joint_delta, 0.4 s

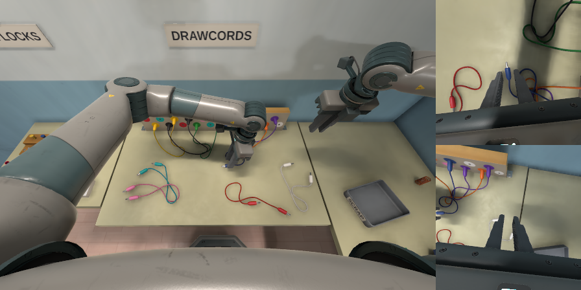R joints 97 67 -100 131 -101 81 -115, 503 -335 206, 20 0 -98, 0 -100 0, 20. L joints 74 3 -99 99 -104 95 16, 465 -50 40, -3 21 -98, 99 14 0, 26. Torso joints 800. Base. Head 0 56. Camera 127 -3 666, 56 0 -83, 0 -100 0

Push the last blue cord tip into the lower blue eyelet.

R500498501502501501504500 L500503500503500500500500 B500500500
